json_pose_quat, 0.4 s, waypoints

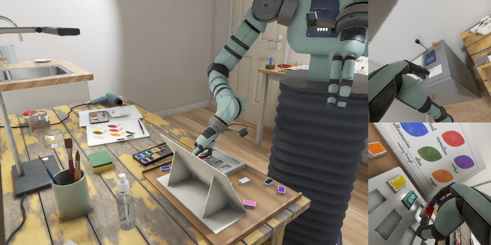R 406 -334 782, -2 -21 -98, 90 -43 8, 15, tips 14 20 90, 14 58 91, 5 38 53. L 566 -3 1090, 0 0 -100, -100 0 0, 81, tips 13 10 103, 18 -89 104, 3 -89 105. Base. Camera 1067 -34 1209, -81 -44 -37, -48 88 -1
{"right": {"position": [0.406, -0.334, 0.782], "rotation": [0.084, 0.842, 0.529, -0.063], "gripper": 0.015, "thumb": [0.014, 0.020, 0.090], "index": [0.014, 0.058, 0.091], "middle": [0.005, 0.038, 0.053]}, "left": {"position": [0.566, -0.003, 1.090], "rotation": [0.000, 0.707, -0.707, -0.002], "gripper": 0.081, "thumb": [0.013, 0.010, 0.103], "index": [0.018, -0.089, 0.104], "middle": [0.003, -0.089, 0.105]}, "base": [0.000, 0.000, 0.000]}

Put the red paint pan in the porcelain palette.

{"right": {"position": [0.405, -0.332, 0.778], "rotation": [0.091, 0.847, 0.521, -0.059], "gripper": 0.001, "thumb": [0.014, 0.024, 0.089], "index": [0.015, 0.051, 0.089], "middle": [0.005, 0.037, 0.053]}, "left": {"position": [0.566, -0.002, 1.090], "rotation": [0.000, 0.707, -0.707, -0.001]}, "base": [-0.001, 0.000, 0.000]}
